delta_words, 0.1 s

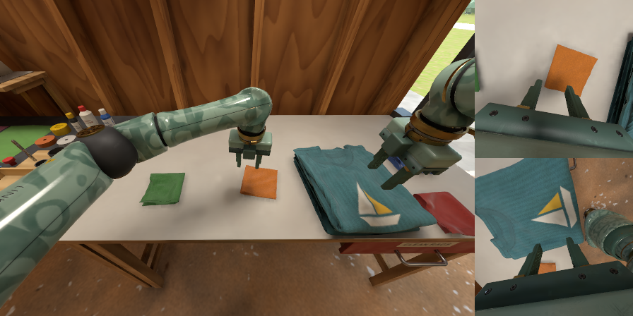R 335 294 260, -1 100 9, 0 9 -100, 48. L 34 373 375, 0 99 15, 99 2 -11, 46. Base. Head 0 43. Camera 1307, 0 68 73, 100 0 0

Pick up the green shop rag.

R right 0 tipaway 0 L left 42 up 9 near 1 tipnear 2 ccw 2 tipleft 1 B500500500
